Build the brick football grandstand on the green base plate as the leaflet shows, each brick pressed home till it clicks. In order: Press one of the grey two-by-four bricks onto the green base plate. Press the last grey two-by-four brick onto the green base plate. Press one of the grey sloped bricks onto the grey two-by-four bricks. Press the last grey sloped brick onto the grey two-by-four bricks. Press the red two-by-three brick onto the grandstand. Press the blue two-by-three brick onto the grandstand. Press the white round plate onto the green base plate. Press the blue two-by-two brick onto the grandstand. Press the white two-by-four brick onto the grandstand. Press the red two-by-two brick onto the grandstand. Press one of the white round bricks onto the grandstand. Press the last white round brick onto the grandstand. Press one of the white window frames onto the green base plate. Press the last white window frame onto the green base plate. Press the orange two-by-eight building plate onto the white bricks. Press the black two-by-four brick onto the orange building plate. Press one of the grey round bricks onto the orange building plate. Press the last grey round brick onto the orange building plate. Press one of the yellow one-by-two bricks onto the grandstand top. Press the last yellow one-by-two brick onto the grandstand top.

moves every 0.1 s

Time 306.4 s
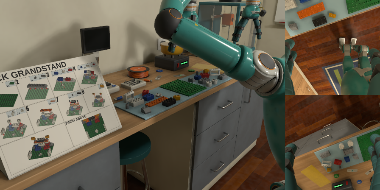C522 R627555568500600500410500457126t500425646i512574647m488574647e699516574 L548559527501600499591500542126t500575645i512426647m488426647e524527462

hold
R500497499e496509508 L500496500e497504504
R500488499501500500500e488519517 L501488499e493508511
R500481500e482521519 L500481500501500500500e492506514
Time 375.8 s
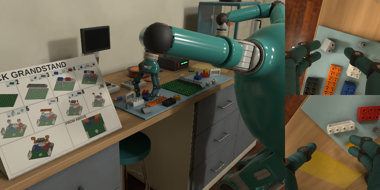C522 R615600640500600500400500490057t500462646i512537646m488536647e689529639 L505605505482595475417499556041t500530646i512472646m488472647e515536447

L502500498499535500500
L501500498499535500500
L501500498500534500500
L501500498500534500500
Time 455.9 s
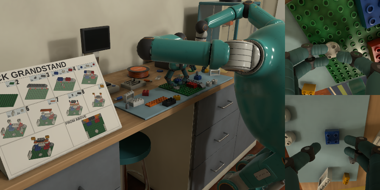C522 R581608616500600500427500568041t500470645i512528646m488529646e649528640 L546619571500600501595500532012t500516630i512485631m488487631e509556506

Lt500499500i500501500m500501500
Lt500496498i500502499m500502499
Lt500497501i500501501m500499501
Lt500499500i500501500m500501500
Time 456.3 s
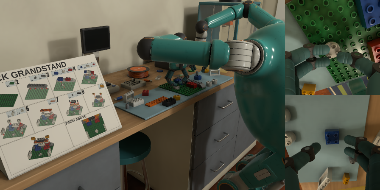C522 R581608616500600500427500568041t500470645i512528646m488529646e649528640 L546619571500600501595500532008t500514629i512488630m488490630e509556506

Lt500496499i500503499m500503499
Lt500499500i500501500m500501500
L500501500t500497499i500502499m500502499
L500503500t500500501i500499501m500498501
L500505500
L500507500
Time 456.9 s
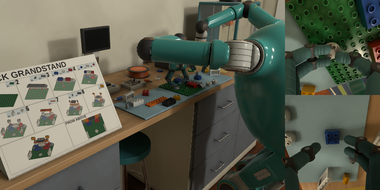C522 R581608616500600500427500568041t500470645i512528646m488529646e649528640 L546620571500600501595500532006t500513629i512489630m488490630e509557506

L500508500
L500510500
L500514500t500500501m500499501
L500512499
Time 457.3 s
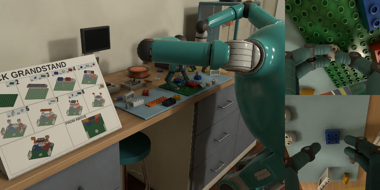C522 R581608615500600500427500568041t500470645i512528646m488529646e649528640 L546621571500600501595500532006t500512628i512489630m488489628e509558506

Lt500501503
Lt500501502i500501500m500499502
Lt500499501i500503499m500501501
R499501501 L500509499t500498500
R499506500 L500503499t500500501i500501499m500500502
R499513500 L500496499t500503502i500496500m500498502
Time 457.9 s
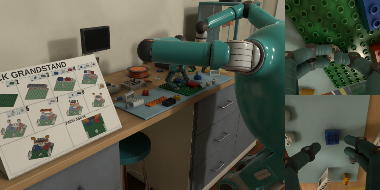C522 R581609616500600500427500568041t500470645i512528646m488529646e649529640 L546622571500600501595500532004t500511627i512491630m488488628e509558507

R500518500501501499500 L501490499t500506503i500494501m500496503
R500519500t500503500i500496500m500497500 L501487500i500494501
R500515500500500500500t500504500m500496500 L500492500
R500511500t500504500i500495500 L500497500t500502500
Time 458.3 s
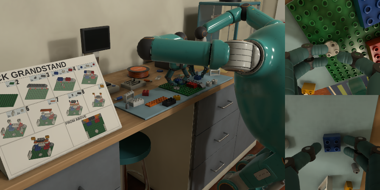C522 R581616615501600500427500569037t500472645i512526646m488527646e647532641 L546618571500600501595500532014t500516629i512485630m488485631e509556507

R500505500t500504500i500496500m500496500 Lt500501500m500499500
Rt500504500i500496500m500496500 L500500500
Rt500504500i500496500m500496500
Rt500499500i500495500m500496500
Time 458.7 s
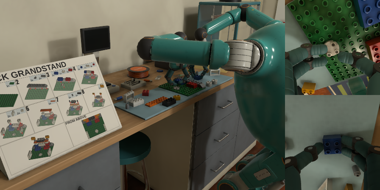C522 R581618615500600500427500569029t500476645i512522647m488523646e647533641 L546618571500600501595500532016t500517629i512484631m488484631e509556507

Rt500502500i500498500m500499500
Rt500509497i500495498m500495498
Rt500516495i500491497m500492497
Rt500517494i500489496m500489497
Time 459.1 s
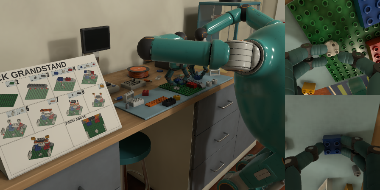C522 R581617615500600500427500569027t500478645i512521646m488522646e647533641 L546618571500600501595500532016t500517629i512484631m488484631e509556507

R499499499i500488496m500488497 L499499499500499500500
R494493496i500487496 L495495495500495500500
R486486491 L489489490500488500500e496488486
R474481483e476489489 L481485483500479500500
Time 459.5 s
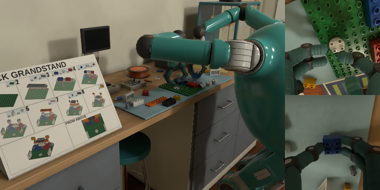C522 R577614613500600500427500569026t500478645i512521646m488522646e644532640 L543614568500600501590500544016t500517629i512484631m488484631e508554504

R463478476e465489484 L474484476500471500500
R458481473e460494481 L470484472500467499500
R458487473500501501500e460497479 L469485472500465499500
R468496479 L469487472500465500500
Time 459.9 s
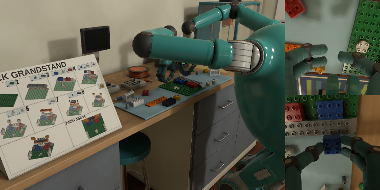C522 R560607601500600500428500569026t500478645i512521646m488522646e628529632 L530608556500600501558499581016t500517629i512484631m488484631e505548488

R480501487 L469486472500465500500
R491503494 L469488471499465500500
R497502498 L469489472499465500500
L469489472500465500500
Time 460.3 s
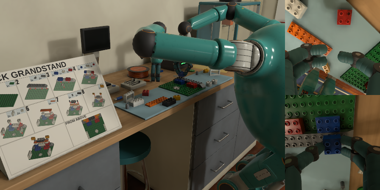C522 R556607599500600500428500569026t500478645i512521646m488522646e623530629 L517602544500600500509500600016t500517629i512484631m488484631e506544472

L469490472500465499500
L469491472500465500500
L469493472500465500500e509490472
L470496472500466500500
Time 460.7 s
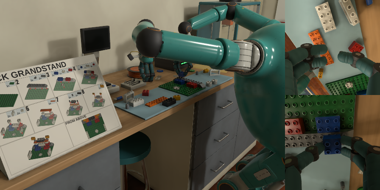C522 R556607599499600500428500569026t500478645i512521646m488522646e623530629 L503599531500600500458500591016t500517629i512484631m488484631e509541458

L471499475500468500500
L479505481500477500500
L487508489500486500500
L494507495499493500500
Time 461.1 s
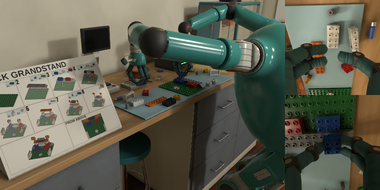C522 R556608599500600500428500569026t500478645i512521646m488522646e623530629 L496601524500600500432500573016t500517629i512484631m488484631e512540451

hold
L500500500
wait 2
Lt500507506i500493506m500493506
Lt500524517i500476516m500476516
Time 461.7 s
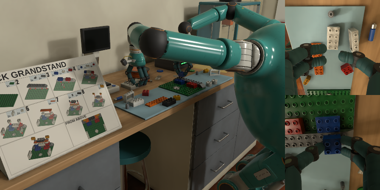C522 R556607599500600500428500569026t500478645i512521646m488522646e623529629 L495601524500600499432500573023t500521633i512481634m488481634e512540452

Lt500543517i500461517m500461517
Lt500545510i500454510m500455510
Lt500532501m500468502
Lt500520497i500482498m500482498
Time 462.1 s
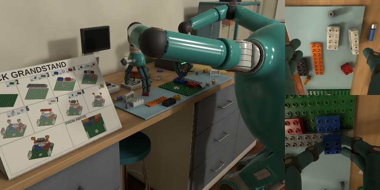C522 R556607599500600500428500569026t500478645i512521646m488522646e623529629 L495601524500600500432500573118t500568647i512433648m488434648e512540452

Li500490498m500490498
hold
Lm500496499
Rt500518493i500485495m500486495 Lt500495500i500504500m500504500
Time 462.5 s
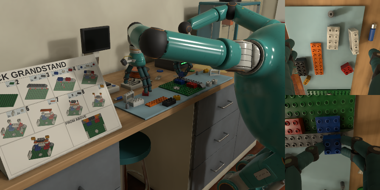C522 R556608599500600500428500569026t500478645i512521646m488522646e623529629 L495601524500600500432500573126t500575645i512426647m488427647e512540452

R500503501t500524490i500480493m500481493 Lt500487500i500512500m500511500
R499507501500501499500t500525489i500480492m500480492 Lm500511500
R499508501i500479492 Lt500490499i500510499m500510499
R500505500 Lt500493500i500510500m500510500
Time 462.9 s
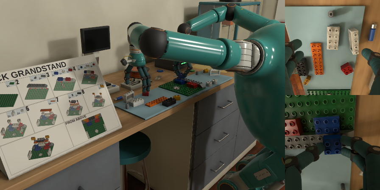C522 R556610599500600500428500570025t500478645i512521646m488521646e622531629 L495601524500600499432500573104t500561645i512440647m488440647e512540452

R500503501m500480493 Lt500494500i500504500m500504500
Lt500495500i500505500m500504500
R499501500 Lt500500501i500505500m500505500
R499501498 Lt500503500i500502500m500502500
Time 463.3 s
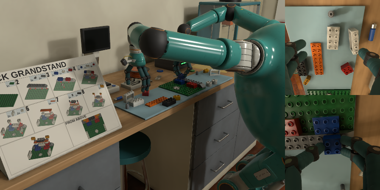C522 R556610599500600500428500570025t500478645i512521646m488521646e622531629 L495601524500600500432500573093t500557646i512447647m488446647e512540452

R500501498 Lt500499500i500503500m500502500
R502501498 Lt500486500i500510500m500510500
R502501500 Lt500497500i500502500m500502500
R502501501 Li500497500m500497500
